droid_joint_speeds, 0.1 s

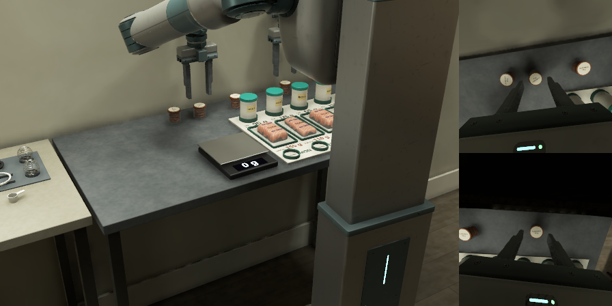R joints 79 24 -104 56 -88 69 -148, 756 -246 91, 0 0 -100, 0 -100 0, 64. L joints 65 21 -77 73 66 -86 55, 689 125 90, 0 0 -100, 9 -100 0, 64. Torso joints 890. Base. Camera -921 709 761, 81 -35 -47, -40 -92 -1

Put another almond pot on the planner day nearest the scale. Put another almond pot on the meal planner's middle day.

[-0.12, -0.07, 0.00, -0.17, -0.01, -0.08, -0.09, 0.50, -0.08, -0.04, -0.03, -0.12, -0.06, 0.11, -0.05, 0.50, -0.001, 0.000, 0.000, 0.00]
